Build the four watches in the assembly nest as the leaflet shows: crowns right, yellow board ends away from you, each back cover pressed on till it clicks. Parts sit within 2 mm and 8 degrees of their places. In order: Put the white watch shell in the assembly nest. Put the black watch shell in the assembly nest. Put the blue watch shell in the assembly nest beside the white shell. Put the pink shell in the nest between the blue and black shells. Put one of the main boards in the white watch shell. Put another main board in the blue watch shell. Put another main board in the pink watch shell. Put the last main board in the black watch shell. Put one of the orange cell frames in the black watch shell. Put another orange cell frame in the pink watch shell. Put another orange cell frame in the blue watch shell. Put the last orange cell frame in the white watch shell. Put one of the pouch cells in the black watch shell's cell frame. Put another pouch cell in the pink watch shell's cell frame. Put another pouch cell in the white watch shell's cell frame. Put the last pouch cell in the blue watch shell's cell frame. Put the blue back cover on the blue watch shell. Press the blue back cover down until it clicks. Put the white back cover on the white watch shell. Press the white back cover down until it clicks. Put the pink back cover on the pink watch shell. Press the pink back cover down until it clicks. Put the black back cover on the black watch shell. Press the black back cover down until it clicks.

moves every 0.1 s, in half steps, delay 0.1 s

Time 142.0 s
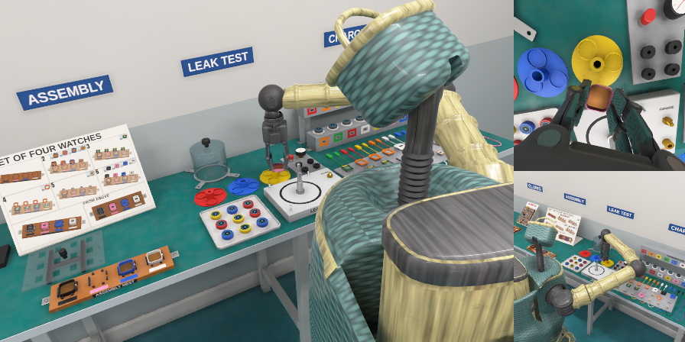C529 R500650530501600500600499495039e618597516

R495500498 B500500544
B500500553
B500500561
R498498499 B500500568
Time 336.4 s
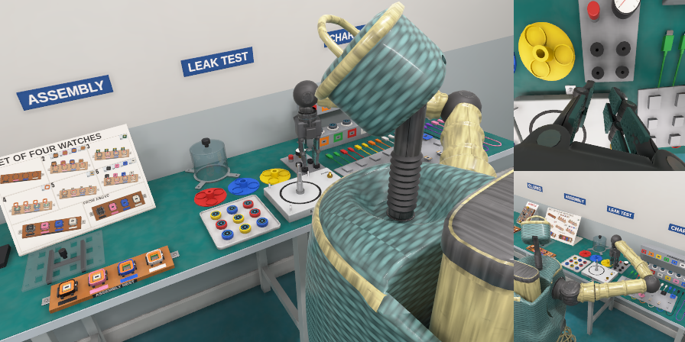C529 R546652538501600500600499500027e657615519

B500500424
B500500428
B500500433
B500500441
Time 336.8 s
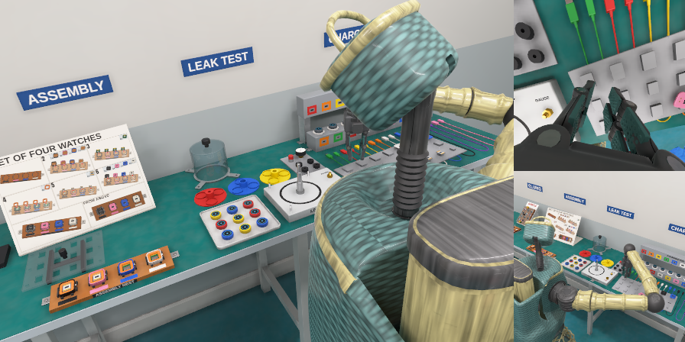C529 R580652537501600500598499481027e689615493

B500500450
B500500460
R496500500 B500500470
B500500482
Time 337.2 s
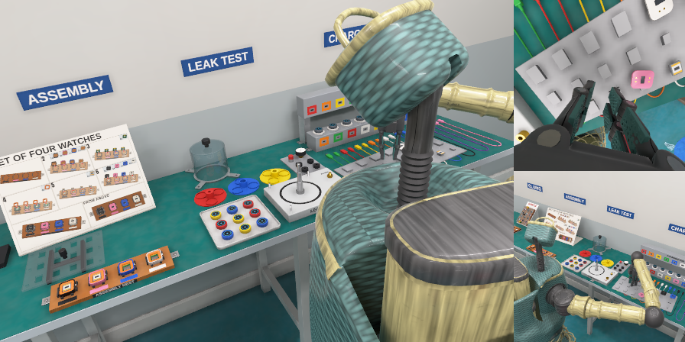C529 R603652532501600500595499468027e704615475

B500500493
R495498502
hold
R498500499
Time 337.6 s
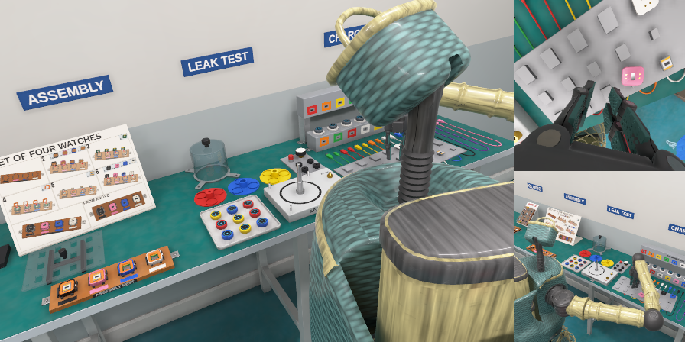C529 R603652532501600500595499468027e705615474

R501500498
hold
hold
R513498506500494500500
R528498510500486500500
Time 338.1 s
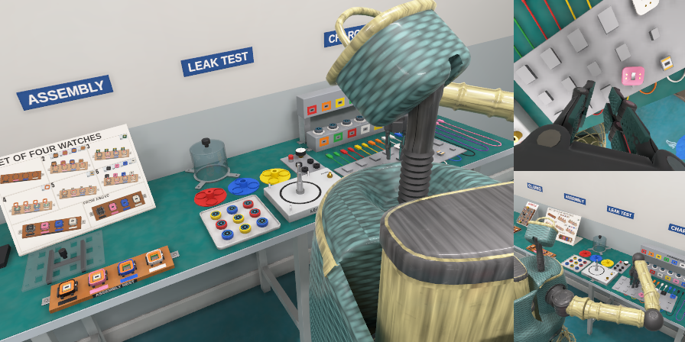C529 R604652532501600500595499469027e705615473

R546500519500478500500
R561502525500470500500
R569502527500468500500
R571504527501468498500
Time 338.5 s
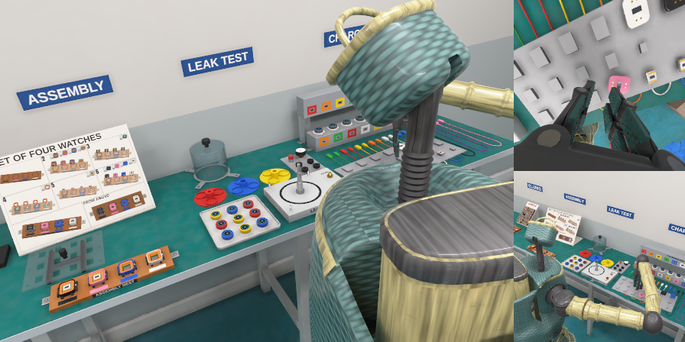C529 R614652536500600499599500486027e710616467

R570506529501466498500e525514469
R568508528500466500500e521514472
R569512527500468500500e518512475
R567514528501468498500
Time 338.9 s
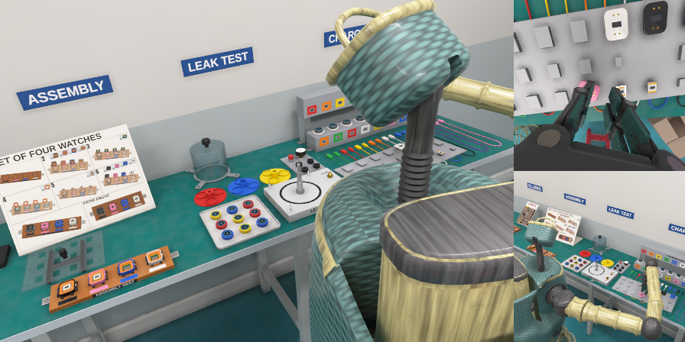C529 R630653542500600499599500511027e715618461

R567516528503468499500
R565518527503468499500
R562518523501470498500
R554516522501474498500
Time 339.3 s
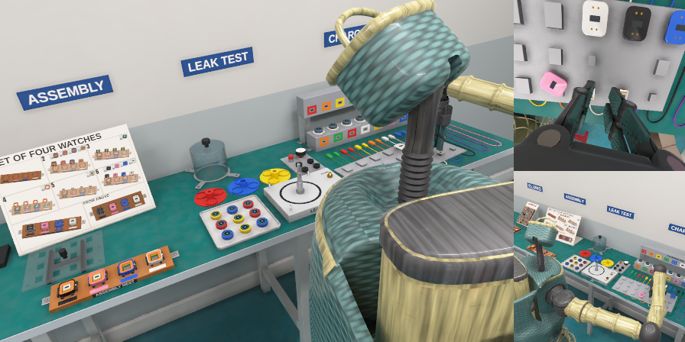C529 R645658548500600500594500535027e718620456

R537512516501482498500
R523506508500490500500
R507502503500496500500
hold
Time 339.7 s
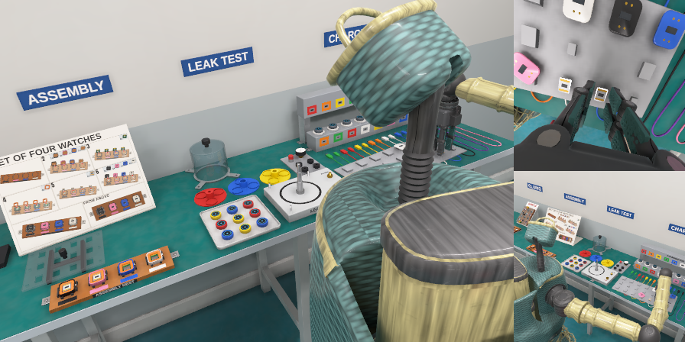C529 R652660551500600500589500546027e719620454

hold
R498506499
R499514502
R501516503501498498500
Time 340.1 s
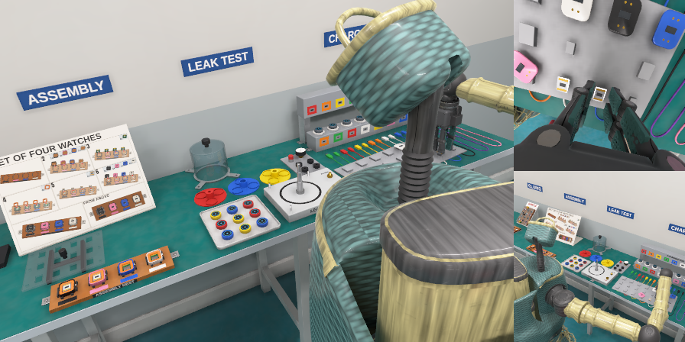C529 R652661551500600500589500546027e719620454

R499512502
R498506499
R498502499
hold
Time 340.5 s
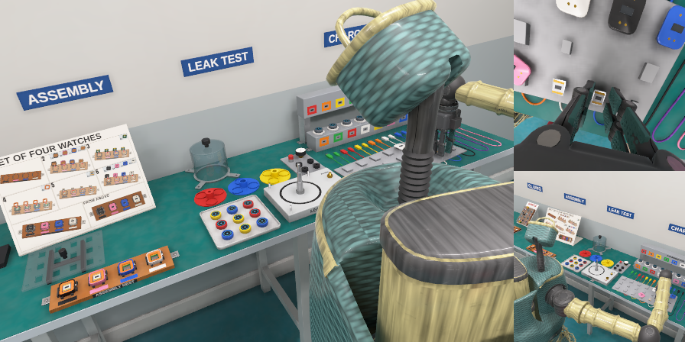C529 R652663552501600500588499547027e719621454

R500500500500500500490
hold
hold
hold
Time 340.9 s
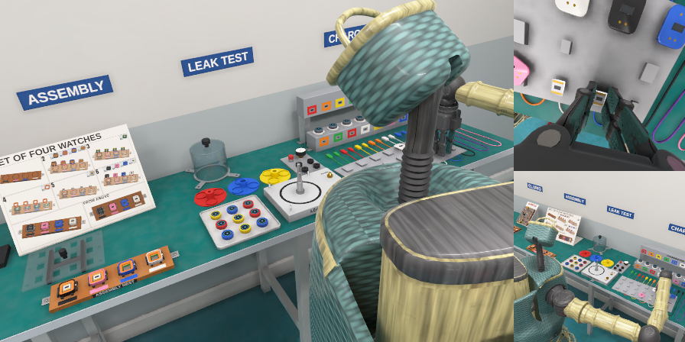C529 R652664552501600500588499547020e720621454

hold
R498498499500500500496
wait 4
R501500498
hold
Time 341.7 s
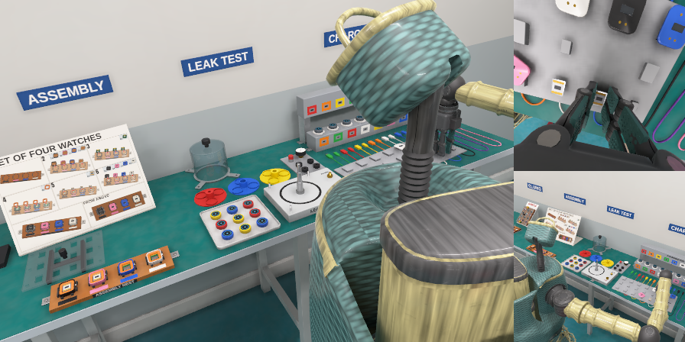C529 R652664552501600500588499547020e720621454

R501498498
hold
hold
R490488498500502500500
R480476495500504500500
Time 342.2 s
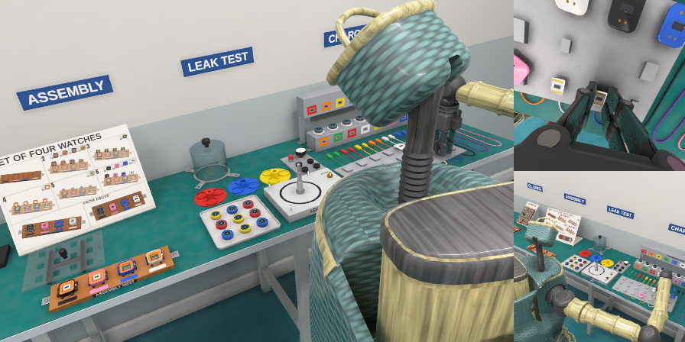C529 R653663551501600500589499546020e720621454

R458476490500506500500e491500516
R432484485500510500500e484498526
R406488480500514500500e473494541
R386482475500516500500e468490547
